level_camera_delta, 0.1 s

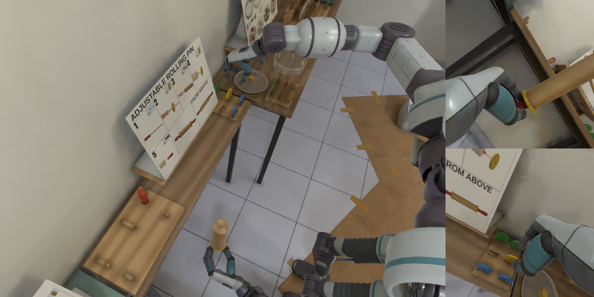R 105 843 923, -2 100 -5, -90 0 43, 18, tips 21 31 153, 23 85 155, 8 54 93. L 48 1159 298, -17 -2 98, 98 -1 17, 18, tips 21 -38 153, 29 -74 155, 6 -77 155. Base. Camera 1804, 5 83 55, 100 -6 0

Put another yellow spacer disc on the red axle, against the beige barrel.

R484521522505499499501t500500500i500500500m500500500 L500499500500500500485t504474491i500517494m500508497 B500500500
